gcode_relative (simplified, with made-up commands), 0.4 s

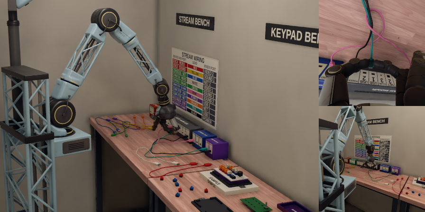R 690 -65 58, 28 4 -96, -1 100 4, 8, tips 0 -18 159, 30 116 165, 0 13 161, -30 110 168. Base. Camera -899 -2158 818, 57 79 -23, 81 -58 1

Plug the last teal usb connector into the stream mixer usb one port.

G91 G1 X36.2 Y19.0 Z-6.9 A0.0 B0.1 C-8.2 S0.0
M100 (thumb) 0.0 3.0 -1.9
M100 (index) 0.0 -3.6 2.0
M100 (middle) 0.0 -3.2 -2.7
M100 (ring) 0.0 -4.7 2.9
